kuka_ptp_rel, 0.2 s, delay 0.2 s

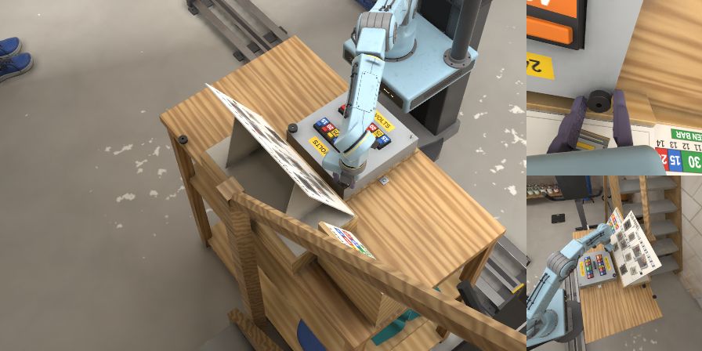R joints -34 52 8 53 -33 89 -12, 588 408 83, 1 0 -100, -45 89 0, 36. Torso joints 452. Base. Camera 1253 1090 1613, -27 -47 -84, -81 59 -6

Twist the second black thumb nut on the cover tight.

PTP_REL {A1 3.40, A2 -0.71, A3 6.26, A4 2.61, A5 -4.17, A6 -0.93, A7 -20.83}
